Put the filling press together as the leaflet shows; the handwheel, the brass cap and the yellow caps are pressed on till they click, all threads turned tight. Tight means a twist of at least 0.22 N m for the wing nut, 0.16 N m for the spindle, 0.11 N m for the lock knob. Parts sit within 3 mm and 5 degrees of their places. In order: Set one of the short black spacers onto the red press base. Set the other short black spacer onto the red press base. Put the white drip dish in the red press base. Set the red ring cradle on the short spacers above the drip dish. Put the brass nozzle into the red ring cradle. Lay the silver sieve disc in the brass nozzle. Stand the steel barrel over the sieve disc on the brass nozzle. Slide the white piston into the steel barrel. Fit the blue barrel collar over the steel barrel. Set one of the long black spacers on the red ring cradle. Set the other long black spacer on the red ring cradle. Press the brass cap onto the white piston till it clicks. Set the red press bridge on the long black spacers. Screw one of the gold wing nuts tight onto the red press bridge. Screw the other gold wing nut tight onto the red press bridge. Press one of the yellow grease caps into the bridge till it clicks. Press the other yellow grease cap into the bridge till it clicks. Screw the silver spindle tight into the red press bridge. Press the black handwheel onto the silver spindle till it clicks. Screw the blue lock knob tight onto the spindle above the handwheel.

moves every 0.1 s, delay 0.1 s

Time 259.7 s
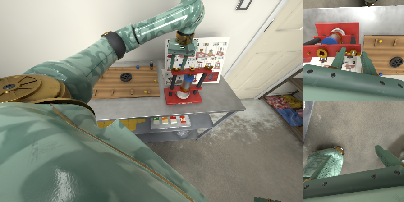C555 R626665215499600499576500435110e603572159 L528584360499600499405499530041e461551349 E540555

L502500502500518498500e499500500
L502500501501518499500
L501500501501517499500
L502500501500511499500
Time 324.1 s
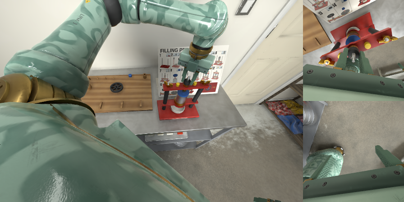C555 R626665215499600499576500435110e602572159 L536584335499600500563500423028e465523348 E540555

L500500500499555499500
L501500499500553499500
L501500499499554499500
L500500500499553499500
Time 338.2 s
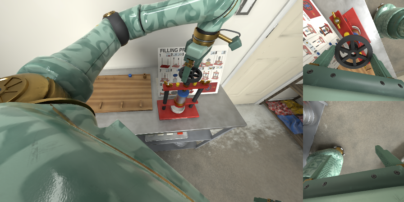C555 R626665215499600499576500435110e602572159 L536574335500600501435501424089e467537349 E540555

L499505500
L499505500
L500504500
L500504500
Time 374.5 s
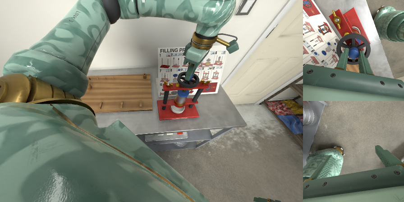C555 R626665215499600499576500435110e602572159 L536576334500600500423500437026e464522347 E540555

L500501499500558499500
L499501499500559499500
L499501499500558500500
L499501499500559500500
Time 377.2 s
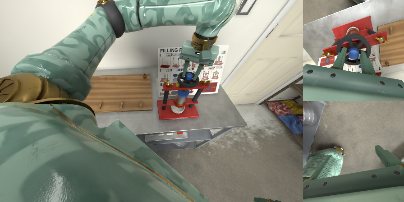C555 R626665215499600499576500435110e602572159 L536577335500600500401500513036e465527348 E540555

L500499499500443500500
L500499499500444500500
L500499499499443500500
L500499500499443500500
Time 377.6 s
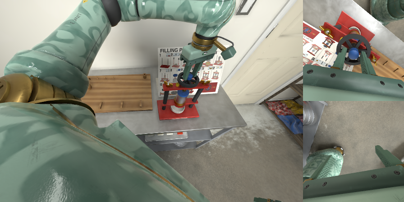C555 R626665215499600499576500435110e602572159 L536576334500600500420500441036e464519347 E540555

L500499500500444501500
L500499499500444501500
L500499499500443500500
L499500500500443500500
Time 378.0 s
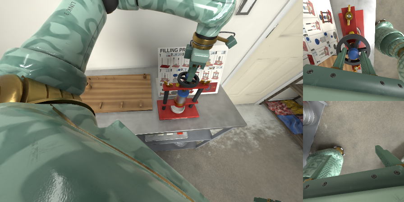C555 R626665215499600499576500435110e602572159 L536576334500600500504500400036e465510344 E540555

L499500500499443500500
L500499500499443500500
L500499500500451500481e502487493
L500499499500492500500
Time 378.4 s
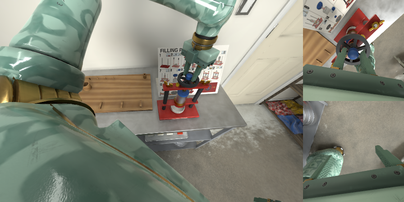C555 R626665215499600499576500435110e602572159 L536576335500600500576500435026e466503340 E540555

L500500498500534500500
L500500499500555500500
L499500499500559499500
L499500499500559499500
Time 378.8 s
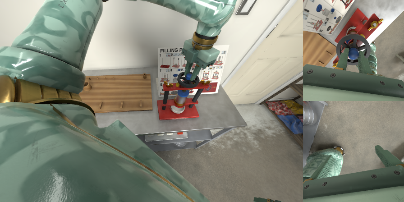C555 R626665215499600499576500435110e602572159 L536576335500600500520500402025e464511344 E540555

L499500499500559500500
L499500499500559500500
L499500500500558500500
L499500500500557499500
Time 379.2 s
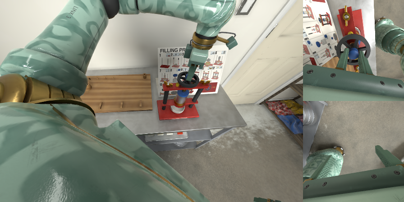C555 R626665215499600499576500435110e602572159 L536576334500600500436499423025e464520347 E540555

L499500500500557499500
L499501500501557500500
L500501500501558499500
L500501501500558499500
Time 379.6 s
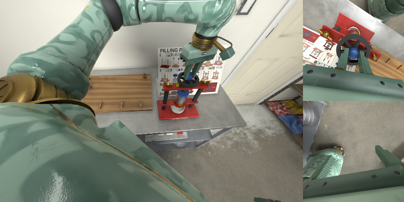C555 R626665215499600499576500435110e602572159 L536576334500600500401500489025e465528348 E540555

L500501501500557499500
L500501501500557499500
L500501500500557499500
L500501500500557499500
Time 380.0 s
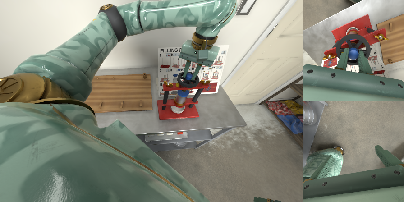C555 R626665215499600499576500435110e602572159 L536576334499600500428499569025e466536349 E540555

L500501500500555499500
L501501500500541499500
L501501500499526500500
L501501500499519500500
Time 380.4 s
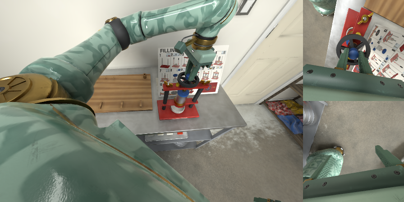C555 R626665215499600499576500435110e603572159 L536576335500600501490499599025e468542349 E540555

L501501500500517499500
L501501500499517499500
L501501499499516500500e500501500
L501501499500510500500
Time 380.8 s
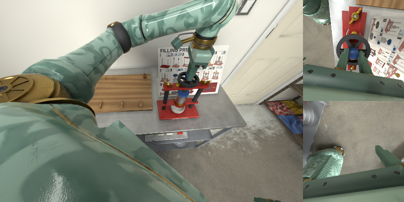C555 R626665215499600499576500435110e603572159 L536576335500600500516500599025e468543349 E540555

hold
hold
L500500500
hold
hold
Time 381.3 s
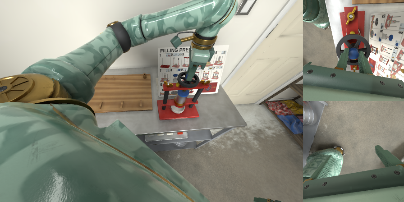C555 R626665215499600499576500435110e602572159 L536576335500600500522500598025e468543349 E540555

hold
L500500500
hold
hold
hold
L500500500500500500510
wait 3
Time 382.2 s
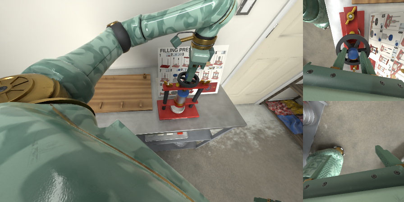C555 R626665215499600499576500435110e602572159 L536576335500600500522500598035e468543348 E540555

L499489498500500500524
L499479495
L495475487
L490476477e494470500
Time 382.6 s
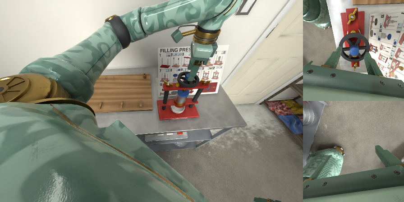C555 R626665215499600499576500435110e602572159 L534568331500600500522499598059e468537348 E540555

L484479466
L480482457
L479484455
L481486458499500501500
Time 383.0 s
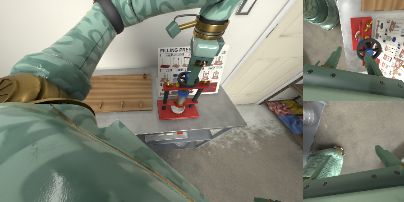C555 R626665215499600499576500435110e602572159 L526561313500600501522499598059e465525348 E540555

L485489467
L490492477
L495496488
L498499496
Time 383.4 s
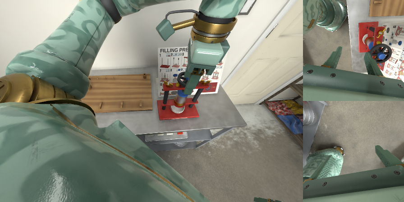C555 R626665215499600499576500435110e602572159 L522558305500600500522500598059e465519347 E540555

hold
hold
hold
hold
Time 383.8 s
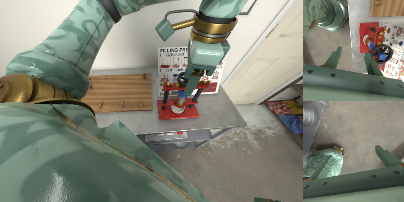C555 R626665215499600499576500435110e602572159 L522558305500600500522500598059e465520347 E540555

hold
hold
hold
hold
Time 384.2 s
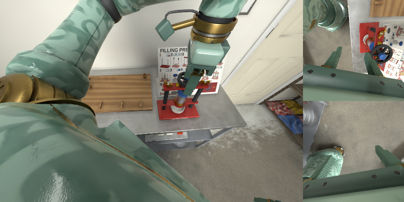C555 R626665215499600499576500435110e602572159 L522558305499600500522500598059e465520347 E540555

hold
hold
hold
hold
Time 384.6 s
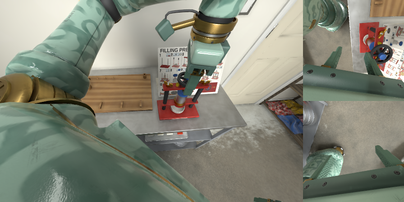C555 R626665215499600499576500435110e602572159 L522558305499600500522500598059e465520347 E540555

done
